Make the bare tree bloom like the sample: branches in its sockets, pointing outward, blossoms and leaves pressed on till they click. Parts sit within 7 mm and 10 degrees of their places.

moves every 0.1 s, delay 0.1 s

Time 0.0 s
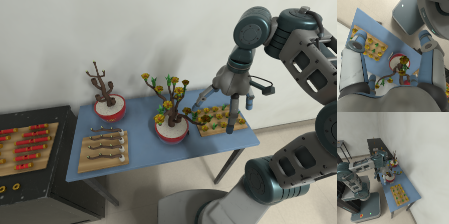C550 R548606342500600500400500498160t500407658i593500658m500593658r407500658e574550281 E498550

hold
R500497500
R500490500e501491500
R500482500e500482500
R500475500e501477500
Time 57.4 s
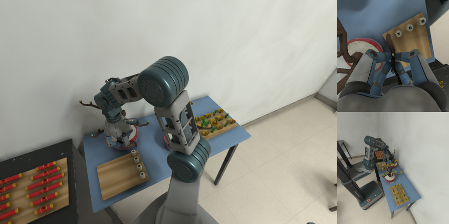C544 R449658364500600500423500436016t500483656i518500657m500518656r483500656e500556331 E455544

R525469512499536500500
R523470515499536499500
R519471518500537499500e515499497
R516472520500537499500
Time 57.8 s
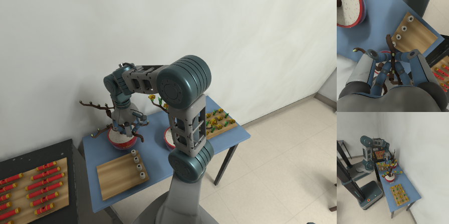C544 R459645369500600500401499484016t500483656i518500657m500518656r483500656e511553326 E455544

R514474523500536500500
R510476526500536500500
R506477529500536500500
R504479532500537500500
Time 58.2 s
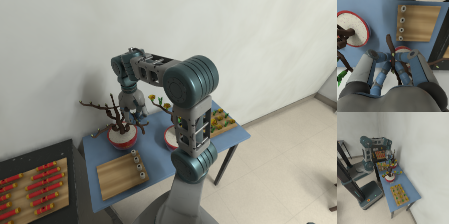C544 R465633378499600500407500537016t500483656i518500657m500518656r483500656e514553327 E455544

R499482534502537502500
R494486535504536504500i477499487m501480489r520499489
R489489536505535505500i477499487m501480489r520499489
R484494537504536505500i477499487m501480489r520499489
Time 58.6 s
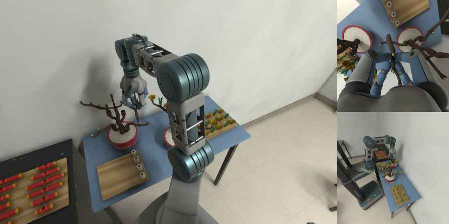C544 R465625392497600503439496579016t500483656i518500657m500518656r483500656e509554332 E455544

R477500538502535504500i477499487m501480489r520499489
R473506537500533503500i477498487m501480489r520498489
R476513531496525498500i477498487m501480489r520498489
R482517522492516495500i477498487m501480489r520498489
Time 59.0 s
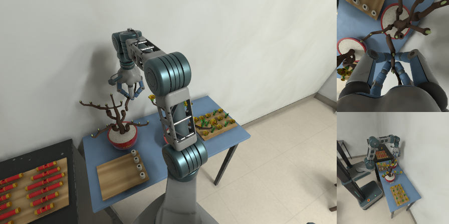C544 R457625409494600507486492599016t500483656i518500657m500518656r483500656e499558343 E455544

R490513512494507496500i477498487m501480489r520498489
Ri477498487m501480489r520498489
Ri477498487m501480489r520498489
Ri477498487m501480489r520498489
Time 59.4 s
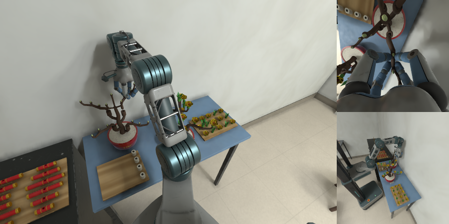C544 R452630414500600500500500600016t500483656i518500657m500518656r483500656e490564353 E455544

R499502500500500500500i477498487m501480489r520498489
R500506500i477498487m501480489r520498489e503503502
R501509499i477498487m501480489r520498489
R501512500i477498487m501480489r520498489
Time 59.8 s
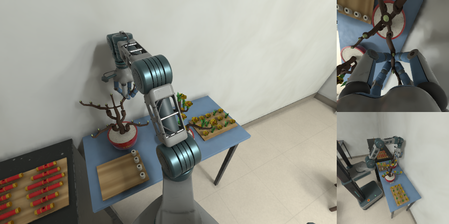C544 R452630414500600500500500600016t500483656i518500657m500518656r483500656e490564353 E455544

R500512500i477498487m501480489r520498489
R500513500i477498487m501480489r520498489
R501512500i477498487m501480489r520498489
R500513499t500513494i477498487m501480489r520498489
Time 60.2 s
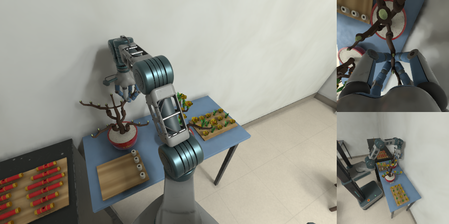C544 R452635415499600500501500600016t500483656i518500657m500518656r483500656e491565353 E455544

R500512499i477498487m501480489r520498489
R501507499i477498487m501481489r520498489
Ri477498487m501481489r520498489
Ri477498487m501481489r520497489
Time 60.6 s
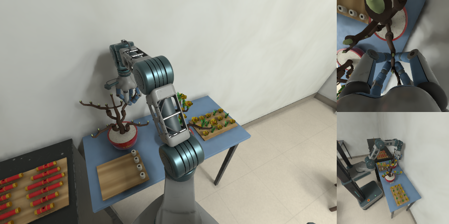C544 R452640414499600500501500600015t500483657i518500657m500518656r483500657e491565354 E455544

R500500500i477497487m501481489r520497489
Rt500510495i483498491m501485492r516498492
Rt500504499i494499498m500495498r505499498
Rt500499500i501500500m500501500r499500500
Rt500497500i503500500m500503500r497500500
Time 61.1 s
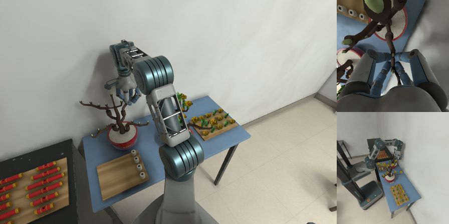C544 R452640414499600500501500600016t500483657i519500657m500518656r483500657e491565354 E455544

Rt500495499i505500499m500504499r495500499
Rt500493500i506500500m500506500r494500500
Ri505500500m500506501r494500500
Ri502500500m500503501r497500500
